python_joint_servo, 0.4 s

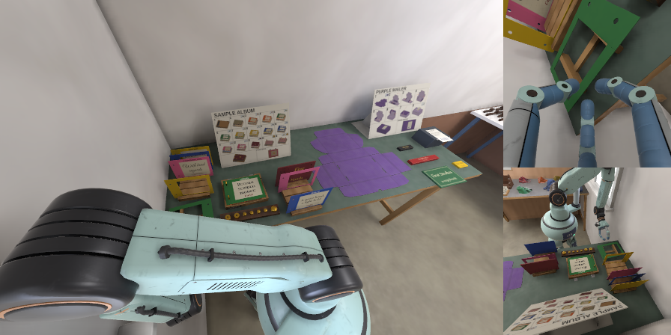R joints -56 46 135 -103 63 4, 347 185 58, 77 -33 -55, -50 22 -84, 23, tips 0 -19 147, 17 10 146, -17 10 146. Torso joints 302. Base. Head -43 50. Camera 27 157 731, 47 -45 -76, -69 -73 0
arm.servo_j([-0.972, 0.810, 2.359, -1.796, 1.095, 0.077])
arm.gripper.move(0.023)
arm.move_thumb(0.000, -0.019, 0.147)
arm.move_index(0.017, 0.010, 0.146)
arm.move_middle(-0.017, 0.010, 0.146)
torso.move(0.302)
base.move(0.000, 0.000, 0.000)
head.move(-0.757, 0.865)

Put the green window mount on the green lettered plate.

arm.servo_j([-0.939, 0.744, 2.380, -1.808, 1.039, 0.215])
arm.gripper.move(0.051)
arm.move_thumb(0.000, -0.037, 0.147)
arm.move_index(0.033, 0.019, 0.147)
arm.move_middle(-0.033, 0.019, 0.147)
head.move(-0.755, 0.865)
